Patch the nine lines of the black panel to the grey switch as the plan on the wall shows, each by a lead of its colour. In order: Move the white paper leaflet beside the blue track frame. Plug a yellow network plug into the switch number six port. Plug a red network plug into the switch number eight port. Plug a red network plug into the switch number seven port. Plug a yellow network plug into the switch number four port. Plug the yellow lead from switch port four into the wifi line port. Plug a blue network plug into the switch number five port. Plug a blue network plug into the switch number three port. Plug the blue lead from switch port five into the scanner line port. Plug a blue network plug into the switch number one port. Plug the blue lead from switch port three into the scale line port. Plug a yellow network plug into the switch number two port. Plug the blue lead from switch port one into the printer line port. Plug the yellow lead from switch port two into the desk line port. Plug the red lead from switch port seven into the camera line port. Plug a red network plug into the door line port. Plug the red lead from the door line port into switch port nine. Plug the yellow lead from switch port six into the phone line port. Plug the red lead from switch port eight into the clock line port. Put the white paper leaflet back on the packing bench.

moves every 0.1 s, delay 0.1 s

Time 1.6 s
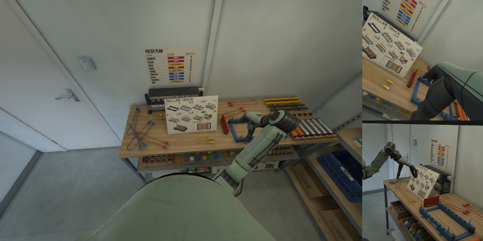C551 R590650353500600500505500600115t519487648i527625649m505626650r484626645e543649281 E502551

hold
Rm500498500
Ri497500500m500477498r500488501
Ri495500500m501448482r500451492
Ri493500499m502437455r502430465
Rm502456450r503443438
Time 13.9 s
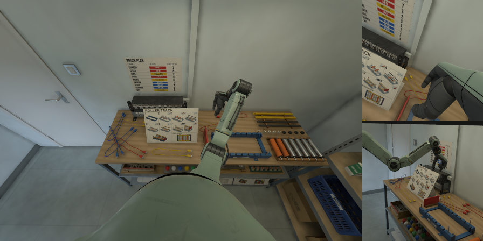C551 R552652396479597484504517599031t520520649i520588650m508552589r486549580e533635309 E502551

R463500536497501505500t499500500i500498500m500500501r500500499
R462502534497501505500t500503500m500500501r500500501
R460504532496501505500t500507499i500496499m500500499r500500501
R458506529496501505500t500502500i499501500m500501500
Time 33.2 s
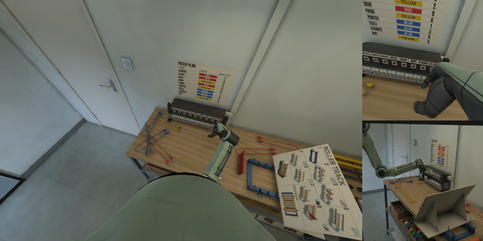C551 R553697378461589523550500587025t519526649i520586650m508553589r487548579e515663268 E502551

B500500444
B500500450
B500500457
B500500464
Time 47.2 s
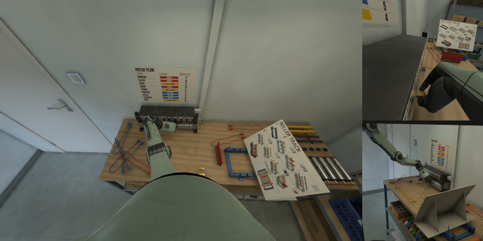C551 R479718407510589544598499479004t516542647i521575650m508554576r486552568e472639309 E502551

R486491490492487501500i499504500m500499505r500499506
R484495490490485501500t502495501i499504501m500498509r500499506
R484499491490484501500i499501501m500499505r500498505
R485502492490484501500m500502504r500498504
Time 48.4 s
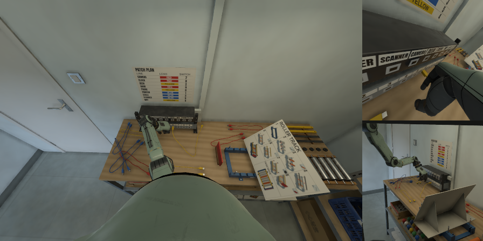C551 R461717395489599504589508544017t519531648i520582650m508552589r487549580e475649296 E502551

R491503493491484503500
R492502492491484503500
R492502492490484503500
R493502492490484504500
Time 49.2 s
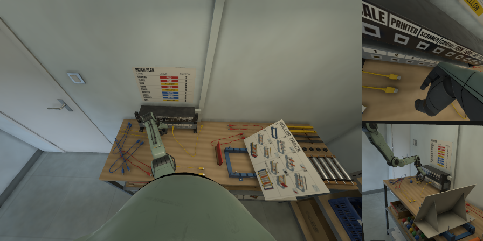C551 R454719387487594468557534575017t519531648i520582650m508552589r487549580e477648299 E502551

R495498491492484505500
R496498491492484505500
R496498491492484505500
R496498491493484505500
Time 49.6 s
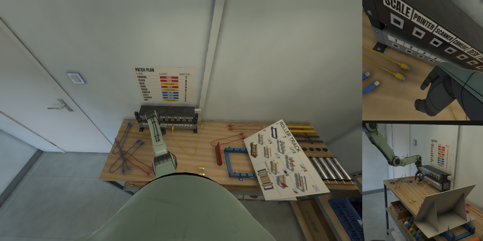C551 R452718382490588453534547581017t519531648i520582650m508552589r487549580e478647301 E502551

R496499490493483505500
R496499489493483505500
R495499490494483505500
R496499490495483505500
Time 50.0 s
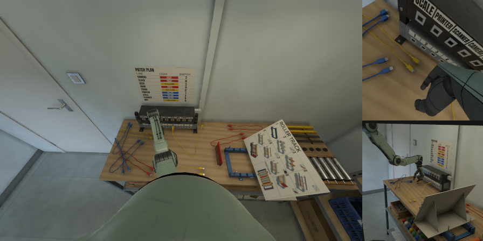C551 R450718377498582442509558581017t519531648i520582650m508552589r487549580e479646303 E502551

R496499490495483505500
R496500490495483505500
R496500489496483505500
R496501489496483506500
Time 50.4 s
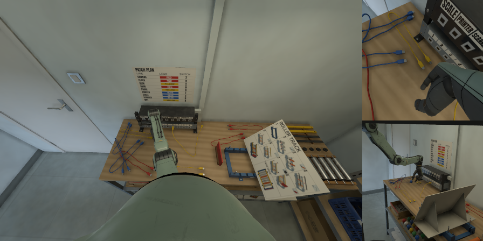C551 R448717372508577437483564575017t519531648i520582650m508552589r487549580e479644305 E502551

R495501489496483506500
R496502489496483506500
R496503488496483506500
R496502489496483506500
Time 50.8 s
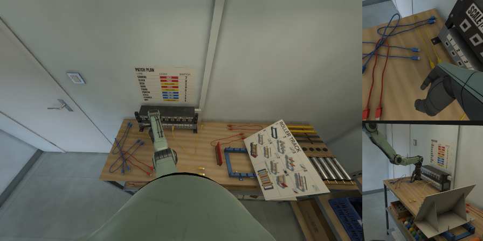C551 R447718367519575436458565564017t519531648i520582650m508552589r487549580e478644306 E502551

R496502489496483507500
R496503489496483507500
R495504488496483508500
R495503488496484508500
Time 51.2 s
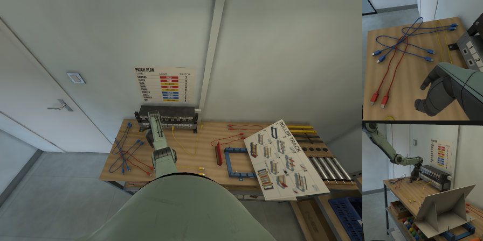C551 R446719362528573438437563546017t519531648i520582650m508552589r487549580e477643307 E502551

R496503487496484508500
R496503487496484508500
R496503487496484508500
R496502488497484508500
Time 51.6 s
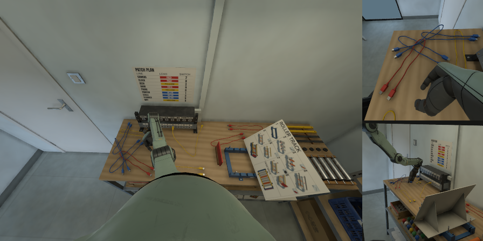C551 R444720357535574442421556524017t519531648i520582650m508552589r487549580e476641308 E502551

R496502488497483508500
R497501488497483508500
R497500488497484509500
R497500488497484509500
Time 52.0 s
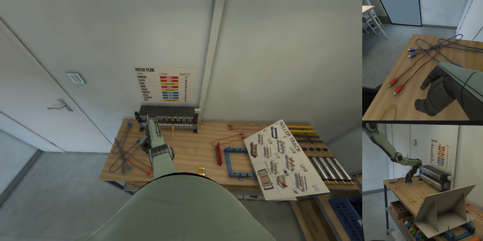C551 R442721352540576448411546499017t519531648i520582650m508552589r487549580e475640309 E502551

R498500488497484508500
R498498489497484508500
R497498490497483508500
R497498490497483508500
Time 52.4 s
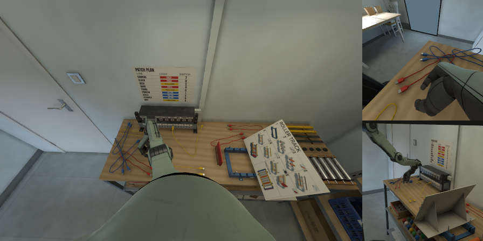C551 R441721347542579456409534475017t519531648i520582650m508552589r487549580e473640309 E502551

R498498490497484508500
R498497490497484509500
R497497490497484509500
R497497491497484509500
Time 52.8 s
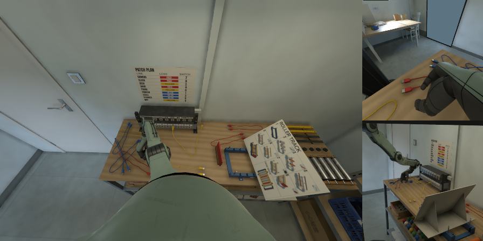C551 R440721343542583463415520451017t519531648i520582650m508552589r487549580e471639309 E502551

R498497492497484509500
R498496492497485509500
R498497492497487508500
R498497494497490506500
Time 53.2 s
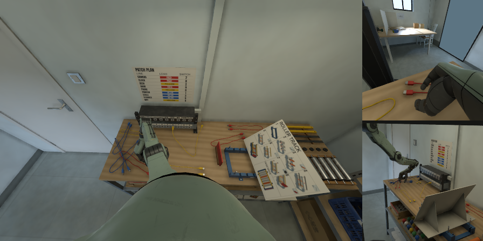C551 R439719339538588470428507431017t519531648i520582650m508552589r487549580e469638308 E502551

R499498496498493504500
R499499498499496502500
R500500499
hold
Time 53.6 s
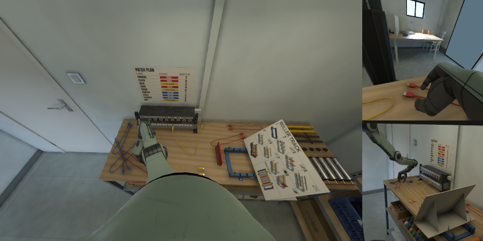C551 R438719338535589471437500423017t519531648i520582650m508552589r487549580e467638308 E502551

hold
R506507490500497500500
R510515480500493500500
R511521476500490500500
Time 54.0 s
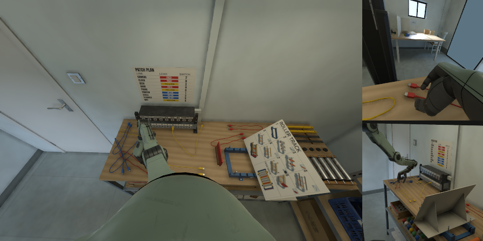C551 R439721334536589472439500420017t519531648i520582650m508552589r487549580e468639306 E502551

R509522480500489500500
R506520487500491499500
R502516494500495500500
R500513498500498500500
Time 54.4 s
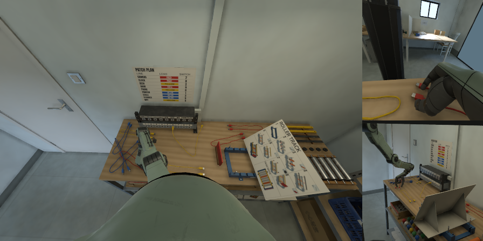C551 R443730328540589478451500413017t519531648i520582650m508552589r487549580e467644301 E502551

R501510499500499500500
R500505500
R500502500
Rt499502500i500496500
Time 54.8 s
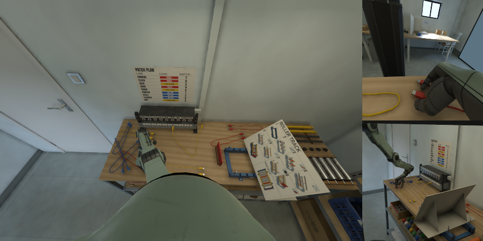C551 R443733327540589479453500412016t520531648i520581650m508552589r487549580e465641304 E502551

Rt499504500i500494500
Ri501494500
Rt499505500i501493500
Ri501494500
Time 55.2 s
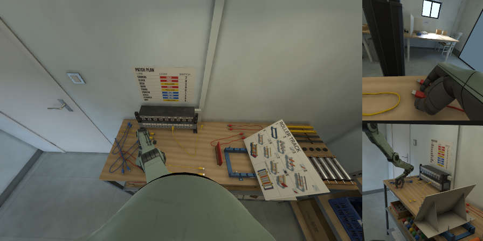C551 R443733328540589479453500412012t520533649i521576650m508552589r487549580e465641304 E502551

Rt499505500i501494500
Rt499506500i501494500
Rt499507500i501494500
Rt498508499i500494500
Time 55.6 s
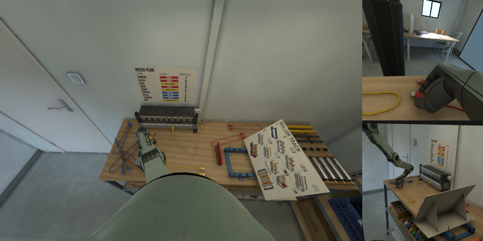C551 R443733328540589479453501412006t521535650i522569651m508552589r487549580e465641303 E502551

Rt499509498i501493498
Rt500520493i503482492m500500497r500500497
Rt502531488i506472486m500500496r500500496
Rt502534486i506469484m500500496
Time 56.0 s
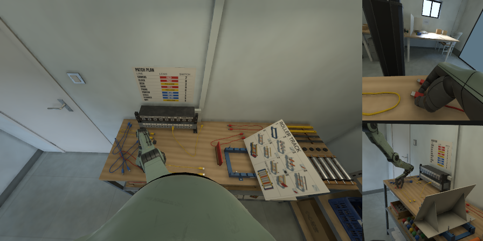C551 R443733328540589479453501412003t521537649i522567650m508552587r487549578e465641303 E502551

Ri506469485m500500496r500500497
R501501499499503500500m500500496r500500497
R503501502500507500500m500500496r500500497
R505500505500512500500m500500496r500501497
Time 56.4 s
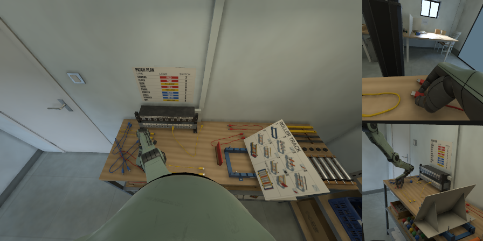C551 R443733328539589478450500413002t521539649i522567650m508552582r487549574e466641304 E502551

R507499508501516499500t502531488m500500496r500501497
R508498510501518499500
R508497510501518499500t502525491i504474489m500501497r500501497
R508497510500518499500t502518495i503482493m500501497r500501497
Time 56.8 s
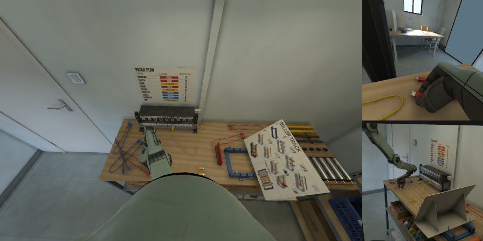C551 R446732331534589470431502428002t520539649i522567651m508553578r487550570e472644303 E502551

R508497510500519499500t502515496i501484494m500501498
R508497511501519499500m500501499r500501498
R508497510500518499500t503517495i502482493
R508495511500518499500t504516495i503484494
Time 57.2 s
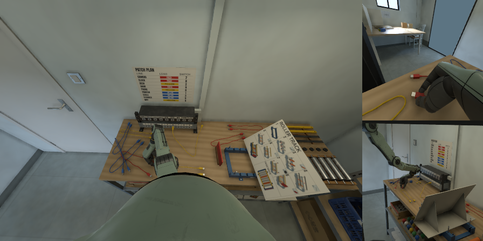C551 R449731335526589462413504451004t519538649i522567651m508554575r486551567e480648301 E502551

R509496511500518499500
R509496511500518499500m500500501
R509496511500518499500
R509496511501518499500
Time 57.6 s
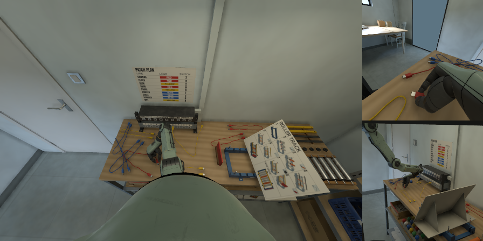C551 R452729340516588455403505477004t520538649i522567651m508554575r486551567e486651298 E502551

R509496512501518499500
R509496512501518499500t503517495i503482493r500500501
R509496512501518499500t503516496i502484494
R510497512501519499500t503517495i502482493
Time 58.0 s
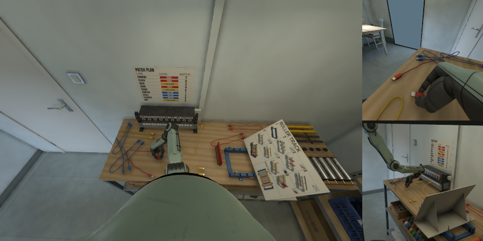C551 R456727345504589454400507505004t520538649i523567651m508554576r486551567e492654293 E502551

R509497512501519499500t503516496i502484494
R509497512501518499500t503518495i503483494
R509497512501518498500t503516495i503484494
R509497512501518498500
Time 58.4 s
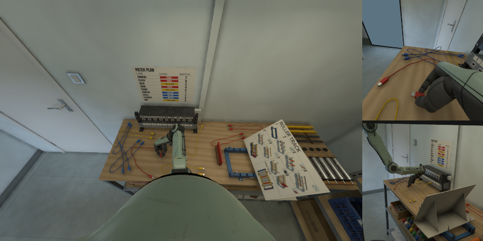C551 R459726351492589455406508533004t520538649i522567651m508554576r486551568e496658287 E502551

R509497512501518498500
R509497512501518498500t503516496
R510497512501518498500
R509496512501518499500
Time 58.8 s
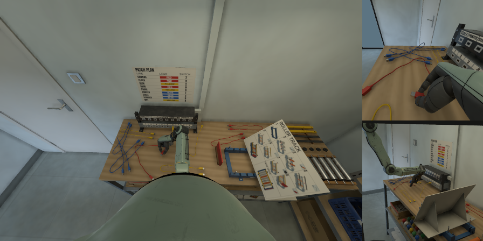C551 R463724356483590460419511558004t520538649i522567651m508554576r486551568e498660281 E502551

R509496511500518499500
R510496511500518499500
R509496511501518499500
R509496511501518499500t503518495i502483494
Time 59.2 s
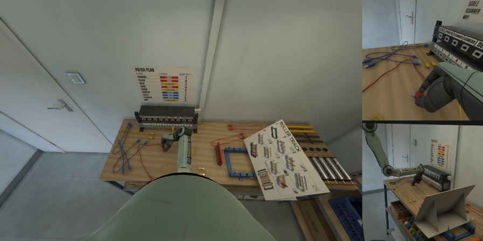C551 R467723362474590466438511578004t520538649i522567651m508554576r486551568e499662276 E502551

R510496510500518499500
R510496510500519499500t503516495i502484494
R510496510500519499500
R511496510500518499500t503517495i503482493
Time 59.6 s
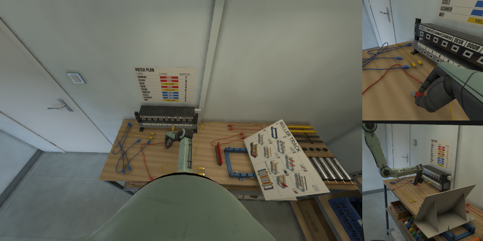C551 R471721367466591475463512592004t521538649i522568651m508554576r486551568e499664270 E502551

R511496510500518499500t503516496i503484494
R511497509500518499500
R511497509501518499500
R511497509501518499500
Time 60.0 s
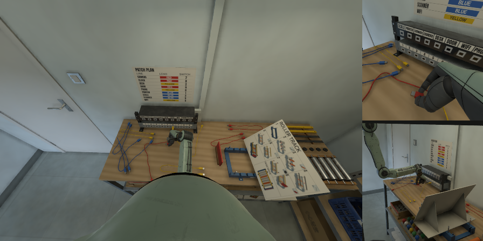C551 R476719372461591485490512599004t521538649i522567651m508554576r486551568e499665266 E502551

R511498508501518499500t503518494i503483493
R511497509501518498500
R512498508501519498500t502516495i502484494
R512498508502519498500t502518494i502480492
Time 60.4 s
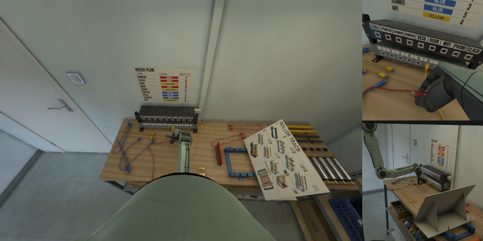C551 R481718376460592497518511598003t522539649i523568651m508554576r486551568e498666262 E502551

R511498508502518498500t502522493i503477491
R511496509502518498500t503525491i505475489
R510497509502518499500t503523492i505476490
R510498509502518499500t503525491i505475489
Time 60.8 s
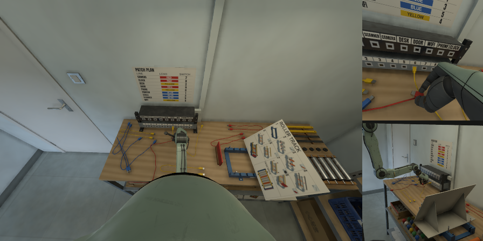C551 R486717381463592510545508589003t522539649i522567650m508554576r486551568e498666260 E502551

R510498509502518499500t503527490i506472487
R509498509502518499500t503530489i506469486
R509499509501519499500t503532488i506468485
R508499510501519500500
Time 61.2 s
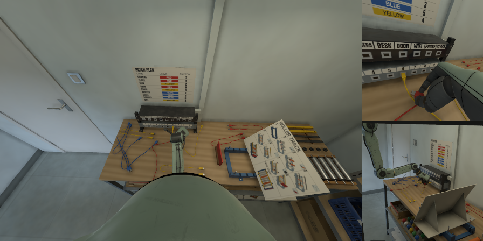C551 R491716385469592522568505573003t522539649i522567650m508554576r486551568e496666261 E502551

R508499509501518500500
R508499508501518500500
R508499508500519500500
R508500508500519500500
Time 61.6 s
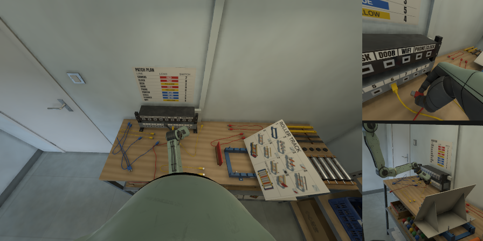C551 R495716389476592532586505551003t522539649i522567651m508554576r486551568e495665266 E502551

R508499508501518500500
R508499506501518500500
R508498506501518499500
R507498506502518498500
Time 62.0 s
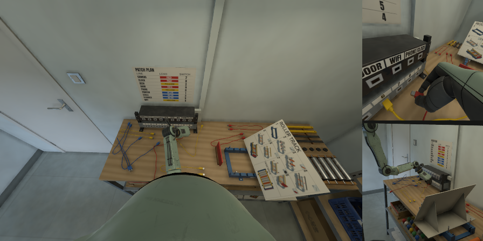C551 R499715393486591539597504525003t522539649i522567651m508554576r486551568e493663273 E502551

R507499506502518498500
R506499504501514499500
R503499502500507499500t502525491i504474488m500500499r500501499
Rt502518494i503481492
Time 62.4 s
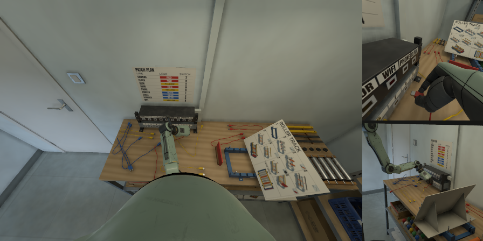C551 R502715395497590543600502502003t522539649i522567651m508554576r486551568e490660281 E502551

Rt502515496i502484494
hold
hold
hold
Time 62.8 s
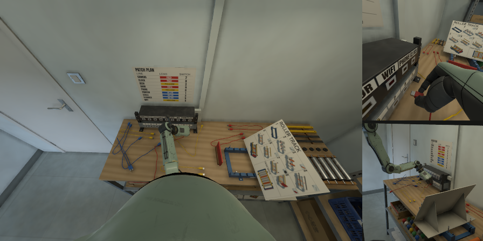C551 R502714395498590543600502502004t522538649i523567651m508554575r486552567e490660282 E502551

R502502503501506499500
R504504505502511498500
R504508505502509499500t501518494i502482493m500500501
R503511505501506499500t501516495i502484494
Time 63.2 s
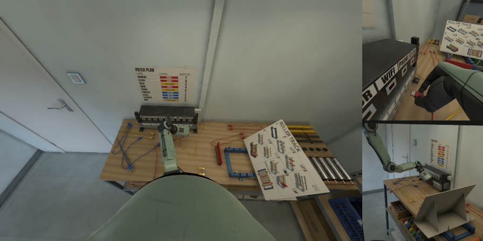C551 R503716397503589544600500492004t522538649i523567651m508554575r486552567e488658285 E502551

R502508503
Rt501517495i503482493r500499501
Rt501516496i502484494
hold
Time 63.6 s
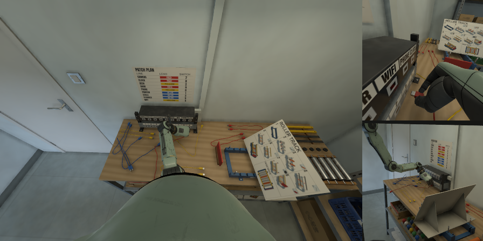C551 R504718398506589545599500488004t522538649i522567650m508554576r486552567e488656289 E502551

Ri503484494
R500502506500499499500
R501503511500498499500
R501501512
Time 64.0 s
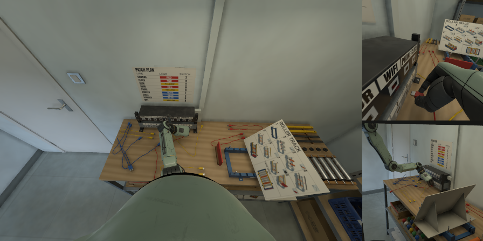C551 R504719399506589545599499489004t521538649i522567650m508554576r486551568e487656290 E502551

R501500510
R500501509500501499500
R499501508500503499500
R499500506500502500500t503517494i503482493
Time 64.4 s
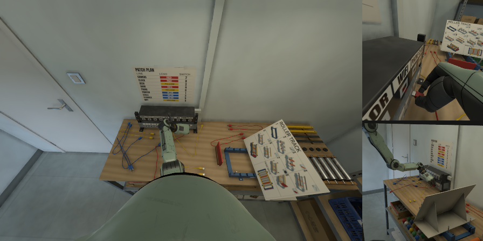C551 R504720403507589544599498489004t520538649i522567651m508554576r486551568e487653295 E502551

Rt504520494i504479492
Rt504523492i504475490
Rt504526491i504472488
Rt504528490i503469485
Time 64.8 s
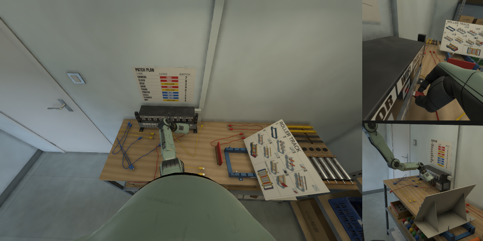C551 R504719404507589544599498487003t521539649i524568651m508554576r486551568e486652297 E502551

Rt505531488i505467483
Rt506531488i507467484
R500501502500501500500t507536484i508463480
R499501504500506500500t507541481i509459476
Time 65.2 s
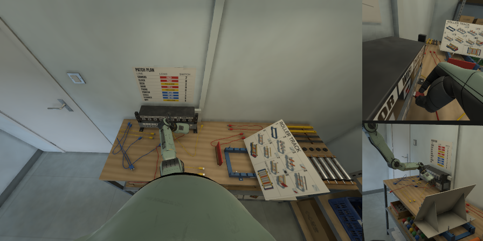C551 R505719404507589544599498487003t520539649i522567651m508554576r486551568e486652297 E502551

R498501507500512500500t507542480i509458475
R498501510500514500500
R498501511500513500500t509541481
R498502512500511500500
